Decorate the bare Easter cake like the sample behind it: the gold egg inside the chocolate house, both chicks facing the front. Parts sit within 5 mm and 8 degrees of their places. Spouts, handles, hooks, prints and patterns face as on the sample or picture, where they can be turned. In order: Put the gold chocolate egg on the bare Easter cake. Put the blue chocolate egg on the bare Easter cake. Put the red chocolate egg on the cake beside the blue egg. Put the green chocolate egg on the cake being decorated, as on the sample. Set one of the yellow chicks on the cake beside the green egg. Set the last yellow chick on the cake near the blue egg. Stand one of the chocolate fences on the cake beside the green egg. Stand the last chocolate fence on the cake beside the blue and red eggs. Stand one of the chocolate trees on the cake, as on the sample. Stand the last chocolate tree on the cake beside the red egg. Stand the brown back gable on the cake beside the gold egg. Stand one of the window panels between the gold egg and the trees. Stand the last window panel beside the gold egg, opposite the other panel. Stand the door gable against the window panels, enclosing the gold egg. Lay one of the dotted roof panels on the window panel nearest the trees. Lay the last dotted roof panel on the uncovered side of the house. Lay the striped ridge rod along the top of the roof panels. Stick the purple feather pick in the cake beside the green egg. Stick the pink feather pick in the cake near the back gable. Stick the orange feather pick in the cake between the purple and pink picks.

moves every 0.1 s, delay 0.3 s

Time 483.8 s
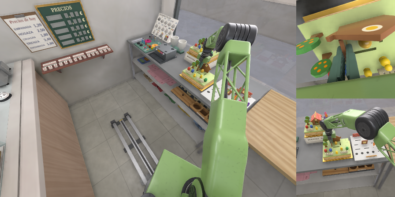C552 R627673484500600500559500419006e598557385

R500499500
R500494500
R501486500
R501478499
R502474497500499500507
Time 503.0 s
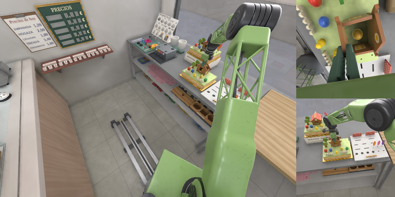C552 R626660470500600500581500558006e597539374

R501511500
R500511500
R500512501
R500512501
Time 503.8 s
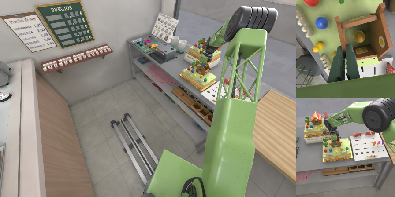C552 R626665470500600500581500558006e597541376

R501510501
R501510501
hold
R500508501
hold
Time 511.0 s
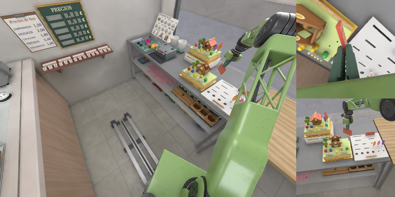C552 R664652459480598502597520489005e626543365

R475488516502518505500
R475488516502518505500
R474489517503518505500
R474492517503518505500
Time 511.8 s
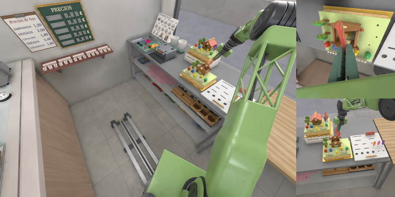C552 R642643473472594521574535442005e616535365

R479508514502511502500
R485516510502507501500
R490521506502504501500
R497520503
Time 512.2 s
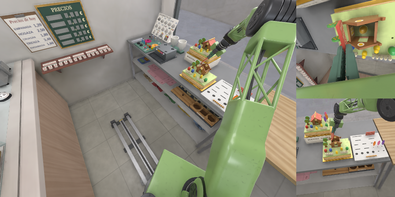C552 R632642480474591531557541428005e609532365

R499516500
R499508500
R500503500
hold
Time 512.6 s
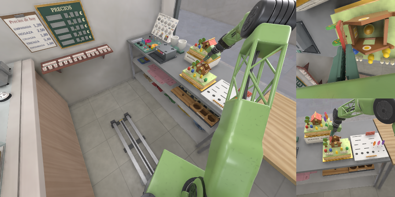C552 R628651483475591534553542426005e607534368

hold
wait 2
R501503500
R501507499
R501508500
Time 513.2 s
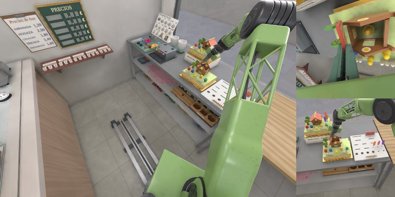C552 R628652482475590535553543427005e607535368

R500505501500500500540
R499503501500500500540
R499501500500500500540
R500500500500500500540
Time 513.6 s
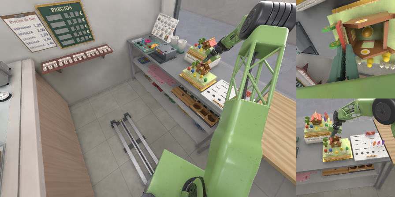C552 R628654483475590535553543427005e608536369

R500500500500500500538
hold
hold
hold
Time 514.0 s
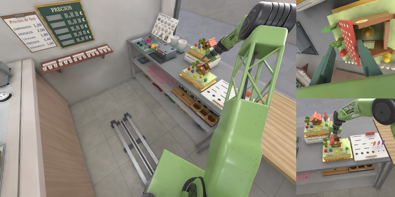C552 R628655483475590535553543427055e608537369

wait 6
R501498499
R501496498
R502492497
R503489497
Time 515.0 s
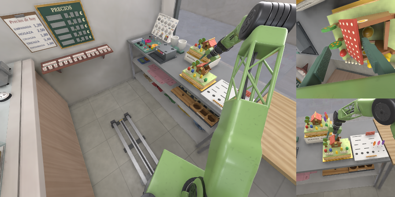C552 R628655483475591535553543427071e608537369

R503487497
R504487496500501500460
R511489492499502499460
R519490486499504499460
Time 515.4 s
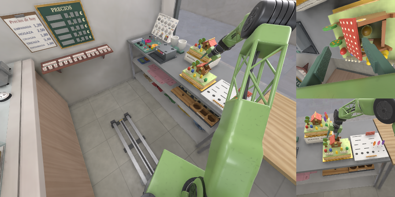C552 R629651481475590535553543427071e608535368

R527494480498509499460
R532497476497513498500
R534501475496516498500
R533504475495517498500
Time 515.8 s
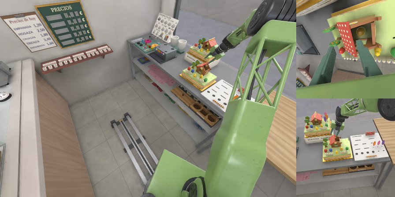C552 R635647477478591535549541424040e609531364

R532505476495518498500
R532506476495518498500
R532507475495518499500
R531508475495518499500
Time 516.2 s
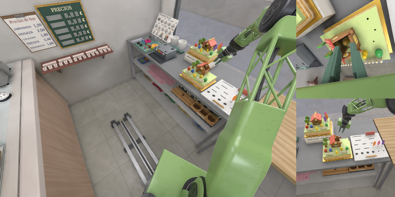C552 R649647466488594533531535412021e614526358

R532508476494519499500
R531508476494519500500
R530509475495518500500
R531509474495518500500
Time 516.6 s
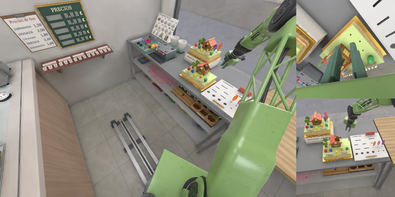C552 R663650456498596528505528404021e618524354

R530510475495518501500
R530511476495518501500
R529511475495518501500
R529511476495518502500
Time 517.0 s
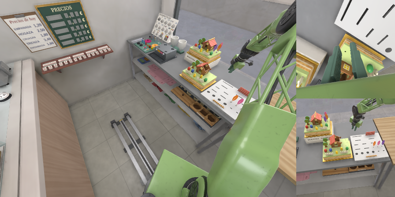C552 R676654445504598520478521405021e624525352

R529512476495518502500
R528512476495518502500
R527512476496518503500
R528514476496518503500
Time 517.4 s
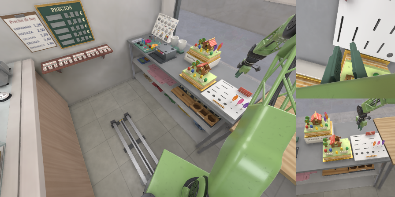C552 R689659434506599512453513413021e632528350

R528515476496518503500
R526516478497516503500
R527519478498513503500
R525521479498510502500
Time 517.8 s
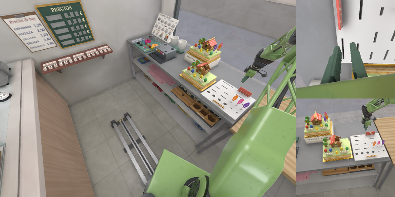C552 R701665424504600504431505428021e641533348

R517519485499506501500
R508514493
R503507497500501500500
hold
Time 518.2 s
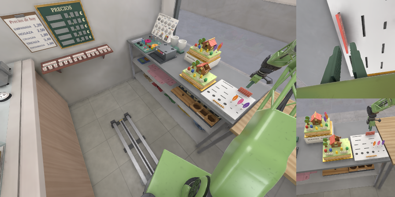C552 R712673415500600500419500442021e650539345

hold
hold
R500504500
R500509500
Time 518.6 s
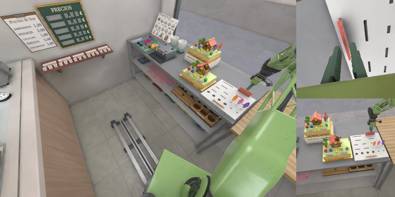C552 R714676413500600500418500443021e653541345

R500514500
R500517500
R500515500
R500510500
hold
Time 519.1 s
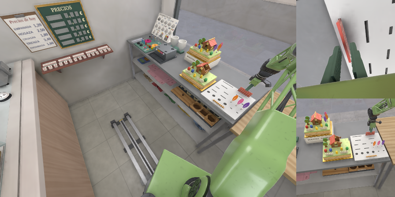C552 R713679413500600500418500443021e654543346

hold
R500500500500500500486
hold
hold
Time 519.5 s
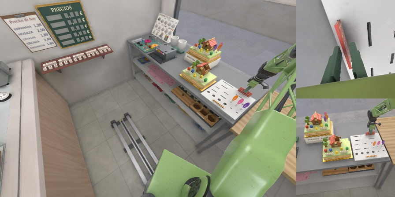C552 R713684413500600500418500443021e655546347

hold
R500499500
R500495500
R500489501500500500497
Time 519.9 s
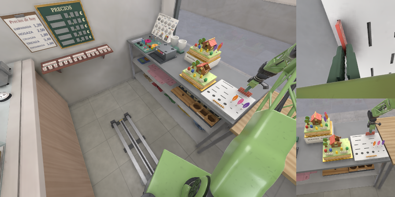C552 R713684413500600500418500443006e655546347

R499482501
R496478503499499500500
R488475508499495501500
R480476514499492502500
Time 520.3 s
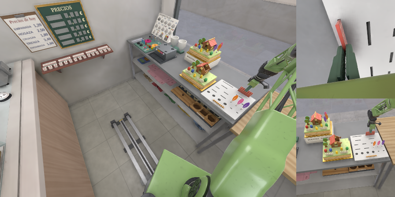C552 R713682414500600500418500443005e654545347

R476479517498489502500
R475482518497485503500
R474485518496483504500
R473486517496483504500
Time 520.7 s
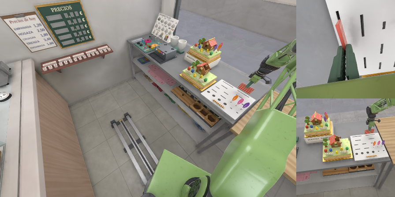C552 R709672417499600499422498438005e649540347

R473487517496482503500
R473488518496482503500
R474488518496482502500
R474489518496483502500
